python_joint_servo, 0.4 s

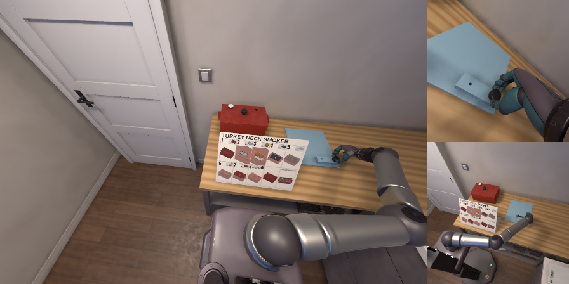R joints 77 87 70 48 -48 48 -44, 542 -507 61, 0 0 -100, 100 0 0, 22, tips 15 28 124, 24 64 126, 6 65 126, -10 41 57, -22 41 52. Torso joints 794. Base. Camera 16 160 791, 60 8 -80, 13 -99 0
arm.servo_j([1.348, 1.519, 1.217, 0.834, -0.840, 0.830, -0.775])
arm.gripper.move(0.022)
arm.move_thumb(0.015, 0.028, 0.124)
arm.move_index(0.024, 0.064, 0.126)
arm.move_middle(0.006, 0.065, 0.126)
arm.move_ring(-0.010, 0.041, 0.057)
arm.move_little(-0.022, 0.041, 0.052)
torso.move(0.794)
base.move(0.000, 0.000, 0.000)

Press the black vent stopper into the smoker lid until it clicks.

arm.servo_j([1.311, 1.359, 1.159, 1.039, -0.880, 0.737, -0.487])
arm.gripper.move(0.007)
arm.move_thumb(0.019, 0.058, 0.112)
arm.move_index(0.021, 0.047, 0.120)
arm.move_middle(0.005, 0.049, 0.119)
arm.move_ring(-0.010, 0.042, 0.056)
arm.move_little(-0.022, 0.041, 0.051)
